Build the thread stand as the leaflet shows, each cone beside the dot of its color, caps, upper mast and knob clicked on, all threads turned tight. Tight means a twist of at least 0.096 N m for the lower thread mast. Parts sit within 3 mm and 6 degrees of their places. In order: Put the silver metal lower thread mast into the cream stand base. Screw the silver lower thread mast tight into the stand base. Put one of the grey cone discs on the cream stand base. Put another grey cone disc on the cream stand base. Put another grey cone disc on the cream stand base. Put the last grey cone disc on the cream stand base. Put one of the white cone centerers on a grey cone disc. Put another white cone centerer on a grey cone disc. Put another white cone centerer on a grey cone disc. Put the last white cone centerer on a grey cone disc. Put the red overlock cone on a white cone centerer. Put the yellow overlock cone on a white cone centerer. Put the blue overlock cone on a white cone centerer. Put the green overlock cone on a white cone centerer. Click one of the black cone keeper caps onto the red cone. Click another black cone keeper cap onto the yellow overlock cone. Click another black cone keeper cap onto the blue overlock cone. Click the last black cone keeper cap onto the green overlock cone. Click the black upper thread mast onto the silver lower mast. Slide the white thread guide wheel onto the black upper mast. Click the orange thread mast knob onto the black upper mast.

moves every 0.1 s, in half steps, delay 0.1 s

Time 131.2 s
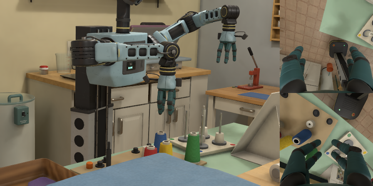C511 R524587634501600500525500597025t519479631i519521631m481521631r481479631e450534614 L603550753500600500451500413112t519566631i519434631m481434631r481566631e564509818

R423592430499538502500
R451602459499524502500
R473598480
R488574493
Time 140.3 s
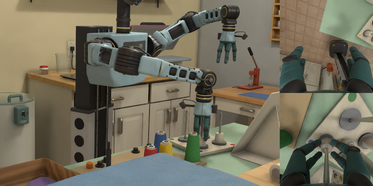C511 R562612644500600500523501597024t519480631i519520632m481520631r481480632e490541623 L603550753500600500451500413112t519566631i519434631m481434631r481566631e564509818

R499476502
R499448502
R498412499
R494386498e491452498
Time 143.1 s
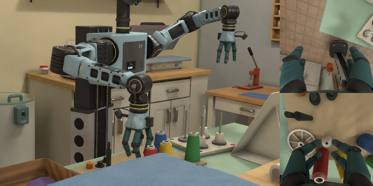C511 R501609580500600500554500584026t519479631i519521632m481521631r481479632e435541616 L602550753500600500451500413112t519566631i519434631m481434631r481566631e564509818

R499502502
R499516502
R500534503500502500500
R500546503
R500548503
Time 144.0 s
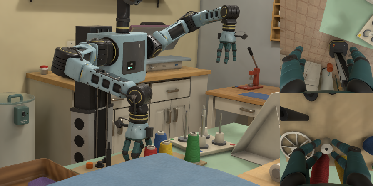C511 R501618580500600500555500584026t519479631i519521632m481521631r481479632e437542616 L603550753500600500451500413112t519566631i519434631m481434631r481566631e564509818

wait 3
R500498503
hold
hold
R500498503t500506500i500493500m500494500r500506500
hold
Rt500506500i500493500m500494500r500506500
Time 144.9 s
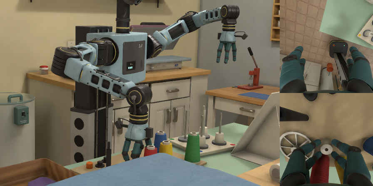C511 R501618580500600500555500584023t519480631i519520632m481520631r481480632e437542616 L602550753500600500451500413112t519566631i519434631m481434631r481566631e564509818

Rt500502499i500496499m500497499r500504499
Rt500506498i500491497m500492497r500509497
Rt500505498i500493497r500507497
R497484503t500503499i500495498m500495499r500505498
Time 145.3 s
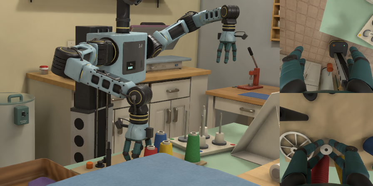C511 R502618580500600500555500584010t519486631i519513631m481514631r481487631e437542616 L602550753500600500451500413112t519566631i519434631m481434631r481566631e564509818

R497460503i500496498m500496499r500505498
R499426504t500502500
R502394507i500495498
R510376522m500495498r500506498
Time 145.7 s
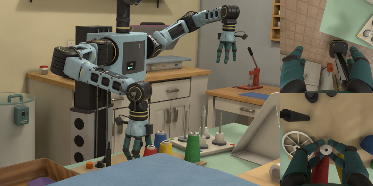C511 R501615580500600500555500584007t519488630i519511630m481512630r481488630e435542616 L603550753500600500451500413112t519566631i519434631m481434631r481566631e564509818

R525372548t499503499i500494498m500494498
R544388581r500507498e511478496 Le501502498
R562412613m500495498r500506498
R575436637i500495498m500496499r500505498
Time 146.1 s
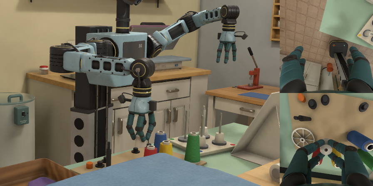C511 R505595585501600500555500584006t519488630i519511630m481511630r481488631e434539617 L602550753500600500451500413112t519566631i519434631m481434631r481566631e564509818

R582456651t500502499i500496498m500497499
R586468659r500504498
R588476663i500497499m500497499
R588478666i500496498e597472490
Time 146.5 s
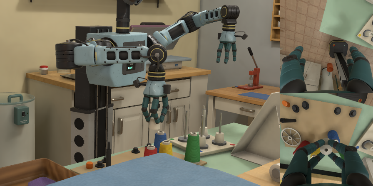C511 R517586607500600499555501584007t519488630i519511630m481511630r481488631e441536615 L603550753500600500451500413112t519566631i519434631m481434631r481566631e564509818

R588478666t500503499i500494498m500495498r500506498e610468496
R588478666m500494498r500507498e620464504
R586478664e633466516
R586478664e636468525
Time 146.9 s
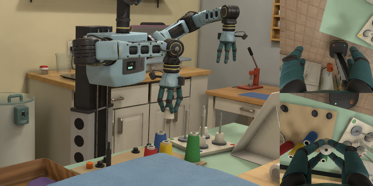C511 R531583631500600499555501584006t519488630i519511630m481511630r481489630e456532614 L603550753500600500451500413112t519566631i519434631m481434631r481566631e564509818

R585478660m500495498r500506498e638468538
R574486641i500495498m500496498r500505498
R556500610t499502500
R536510572i500496499m500497499r500504498
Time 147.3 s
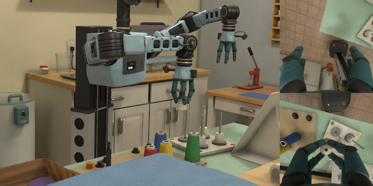C511 R544580655499600499555501584006t519489630i519511630m481511630r481489631e477527619 L603550753500600500451500413112t519566631i519434631m481434631r481566631e564509818

R517510538
R506506518t500501499i500497499m500498499
Rt500500499i500498499m500499499r500502499
hold
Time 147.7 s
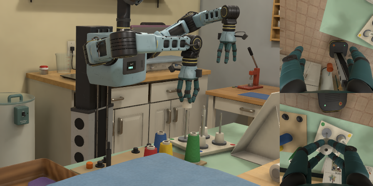C511 R549581664499600500555501584007t519488631i519511631m481511630r481488630e485526622 L603550753500600500451500413112t519566631i519434631m481434631r481566631e564509818

Rt500501500i500497499m500498500r500503499
Rt500503499i500494498m500495499r500506498
Rt500504499m500494498r500507497
hold
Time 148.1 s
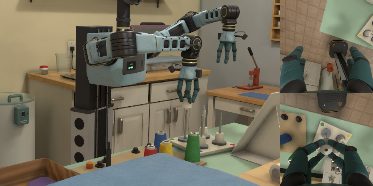C511 R549581665500600500555500584006t519488630i519511630m481511630r481488630e485526622 L603550753500600500451500413112t519566631i519434631m481434631r481566631e564509818

R497500497
Rt499502499m500496498r500506498
Ri500495498r500505499
Ri500496498m500497499
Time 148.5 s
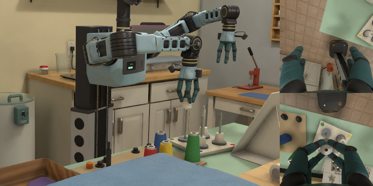C511 R549581665500600500555500584006t519489630i519511631m481511630r481489630e485526622 L603550753500600500451500413112t519566631i519434631m481434631r481566631e564509818

Rm500496499r500505498
Ri500495498
hold
R496500499m500495498r500506498
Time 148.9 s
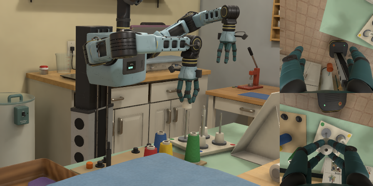C511 R549581664500600500555500584006t519489630i519511630m481511630r481489631e485526622 L603550753500600500451500413112t519566631i519434631m481434631r481566631e564509818

R496506499i500494498
R496516499
R496524499
R496532499
R497550500
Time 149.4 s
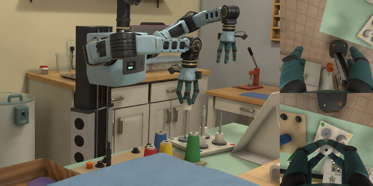C511 R549583664500600500555500584006t519488630i519510630m481511630r481489631e485527622 L603550753500600500451500413112t519566631i519434631m481434631r481566631e564509818

R497568500
R497582500
R497588500e510534501
R497592500e507530501
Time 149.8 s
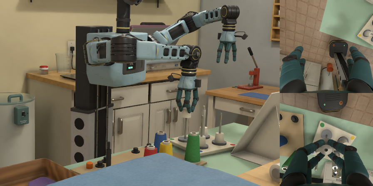C511 R549592664499600500555500584006t519488630i519510630m481511630r481489631e486531621 L603550753500600500451500413112t519566631i519434631m481434631r481566631e564509818

R496592499
R496582499
R496564499
R497540500
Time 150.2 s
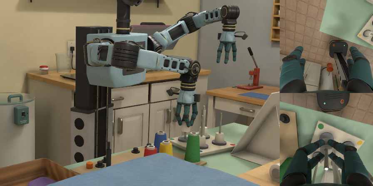C511 R549605664499600500555500584006t519488630i519510630m481511630r481489631e487536622 L603550753500600500451500413112t519566631i519434631m481434631r481566631e564510818

R497522500i500495498m500496498r500505498
hold
hold
hold
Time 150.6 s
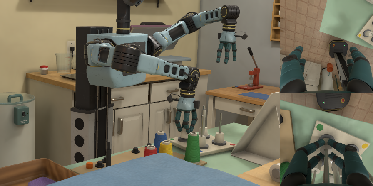C511 R549612664500600500555500584006t519488630i519511630m481511630r481489631e487539622 L603550753500600500451500413112t519566631i519434631m481434631r481566631e564510818

Rm500495498r500506497
hold
Rt500500499i500498499m500498500r500502499
Rt500495501i500505500m500504501r500495500
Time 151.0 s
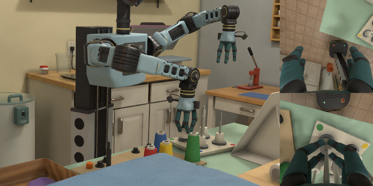C511 R549612664500600500555500584006t519488630i519511630m481511630r481489630e487539622 L603550753500600500451500413112t519566631i519434631m481434631r481566631e564510818

Rt500492501i500509501m500509501r500491501
Rt500492502i500510501m500509501r500491501
Rm500507500
Rt500498500i500503500m500503500r500497500
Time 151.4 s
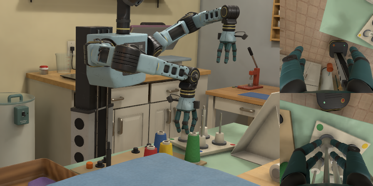C511 R549612664500600500555500584023t519480631i519519631m481519631r481481631e487539622 L603550753500600500451500413112t519566631i519434631m481434631r481566631e564510818

Rr500499500
R497494500
R497474500
R497448500
R498414499
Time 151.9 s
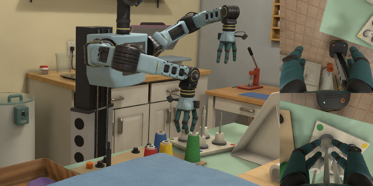C511 R549611664500600500555500584025t519479631i519521631m481521631r481479631e487538622 L603550753500600500451500413112t519566631i519434631m481434631r481566631e564510818

R497386497500498500500
R493372484500494500500
R483370465500490500500e464452490
R468394426499480502500e439464480
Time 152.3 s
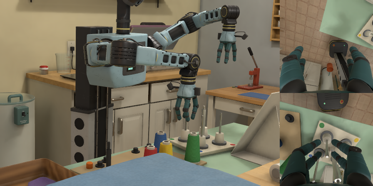C511 R548596664500600500554500584025t519479631i519521631m481521631r481479631e485533621 L603550753500600500451500413112t519566631i519434631m481434631r481566631e564510818

R454426390499470502500e414480472
R443462360499462502500
R437490342499458502500
R435508335499456502500
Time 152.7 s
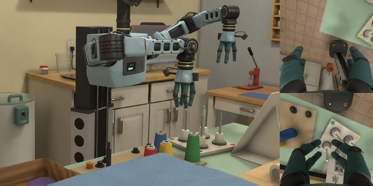C511 R543583650501600500543500590025t519479631i519521631m481521631r481479631e473529617 L603550753500600500451500413112t519566631i519434631m481434631r481566631e564510818

R433516331499454502500
R432520333499454502500
R432520333499454502500e424518496
R432520333499454502500e438516500
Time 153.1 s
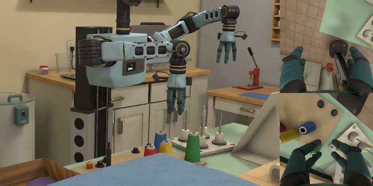C511 R534584624501600501520499598025t519479631i519521631m481521631r481479631e457534614 L603550753500600500451500413112t519566631i519434631m481434631r481566631e564510818

R430520331499454502500e455512501
R432520330497454500500e467510501
R432520333497456500500
R432520335497456500500
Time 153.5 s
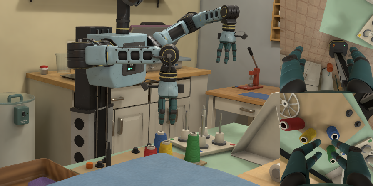C511 R524587598501600502495498600025t519479631i519521631m481521631r481479631e449536614 L602550753500600500451500413112t519566631i519434631m481434631r481566631e564510818

R437520345496458502500
R447524374496466502500
R463528411496476502500
R477524449
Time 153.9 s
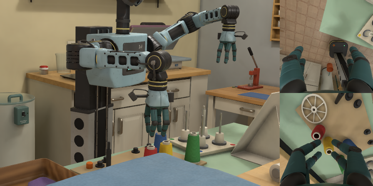C511 R515590574500600502473498596025t519479631i519521631m481521631r481479631e449537614 L602550753500600500451500413112t519566631i519434631m481434631r481566631e564510818

hold
R494506492
R496500499497498500500
hold
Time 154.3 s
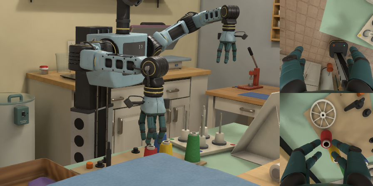C511 R512593568500600501468499595025t519479631i519521631m481521631r481479631e450538614 L603550753500600500451500413112t519566631i519434631m481434631r481566631e564510818

hold
R500514503t500496500i500504500m500504500r500496500e503492500 Le503490500
R500528503
R500542503i500504500
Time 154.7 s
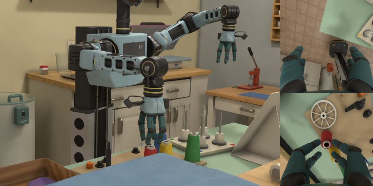C511 R512594567500600500467500594027t519478631i519521631m481522631r481479631e450538614 L602550753500600500451500413112t519566631i519434631m481434631r481566631e564510818

R497548503r500498500
R499546502500500497500t500499500
R497542503
R499530502
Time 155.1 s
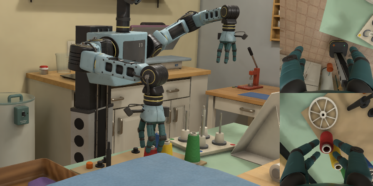C511 R512601568500600500467500594034t519475631i519525631m481525631r481475631e451538614 L603550753500600500451500413112t519566631i519434631m481434631r481566631e564509818

hold
hold
hold
hold
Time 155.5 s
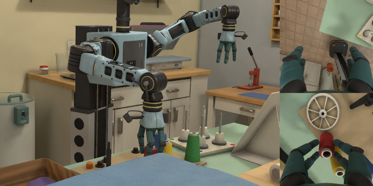C511 R512605567501600500467500594034t519475631i519525631m481525631r481475631e451539614 L602550753500600500451500413112t519566631i519434631m481434631r481566631e564509818

hold
hold
R499498504
R500496506
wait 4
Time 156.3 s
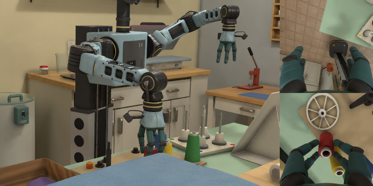C511 R512604568501600500467500595034t519475631i519525631m481525631r481475631e450539614 L602550753500600500451500413112t519566631i519434631m481434631r481566631e564509818

Rt500510500i500489500m500490500r500510500
Rt500504499i500494499m500494499r500506499
Rt500504500i500496500m500496500r500504500
Ri500499500m500497500r500503500
Rt500506499i500491498m500492498r500508498
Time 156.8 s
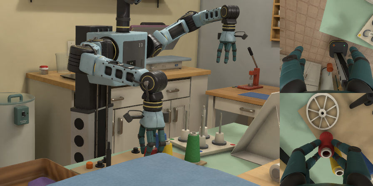C511 R512604568501600500467500595024t519480631i519520631m481519631r481481631e450539614 L602550753500600500451500413112t519566631i519434631m481434631r481566631e564509818

Rt500511496i500483494m500485494r500515494
Rt500511496i500482493m500484494r500516494
Rt500508497i500487495m500488495r500512495
R497486503i500487495r500512496
R497462503m500489496
R499428502
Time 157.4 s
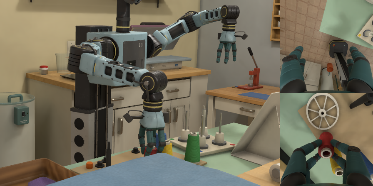C511 R512604568501600500467500595019t519482630i519518631m481517630r481483631e450539614 L603550753500600500451500413112t519566631i519434631m481434631r481566631e564509818

R499396502
R500372506t499508497i500486494m500488495r500513495
R507360514t499510497i500484494m500486495r500515495
R523366535t499511496i500482493m500484494r500517493e520460501
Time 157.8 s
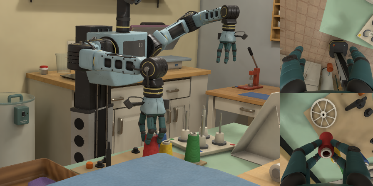C511 R512594568501600500467500594019t519482630i519518631m481517630r481483631e449537614 L602550753500600500451500413112t519566631i519434631m481434631r481566631e564509818

R546382563m500483493r500518493
R570410593500498503500i500482492
R589440617r500517493
R602464633500496500500
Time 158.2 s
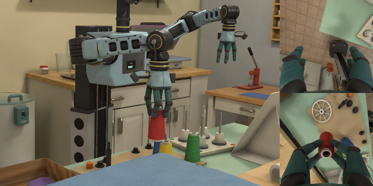C511 R518573575501600500467501594019t519482630i519517631m481516630r481483631e452531614 L602550753500600500451500413112t519566631i519434631m481434631r481566631e564509818

R607480643500496500500e563480506
R607488646
R609492647
R609492647503496500500
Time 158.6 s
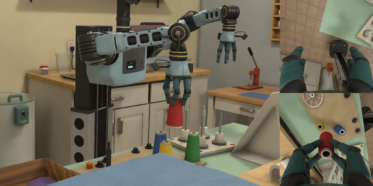C511 R534568595500600499465501594019t519482630i519517631m481516630r481483631e461528615 L603550753500600500451500413112t519566631i519434631m481434631r481566631e564509818

R610494648
R610494648501496498500e608482536
R610494648501496498500e615480547
R609494647e614482557
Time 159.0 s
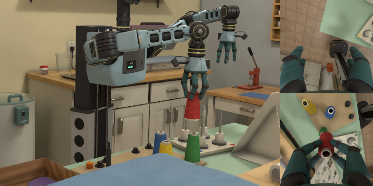C511 R551567617499600499464500593019t519482630i519517631m481516630r481483631e475526618 L603550753500600500451500413112t519566631i519434631m481434631r481566631e564509818

R609494647501496498500e621484571
R607494646e619488582
R607494643e617490596
R592500627501498498500
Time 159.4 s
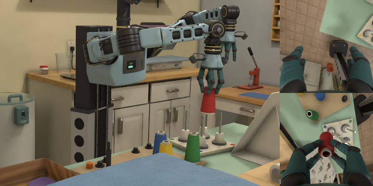C511 R566566637499600499462500593019t519482630i519517630m481516630r481483631e493523628 L603550753500600500451500413112t519566631i519434631m481434631r481566631e564509818

R569510598
R542516565
R521514534
hold
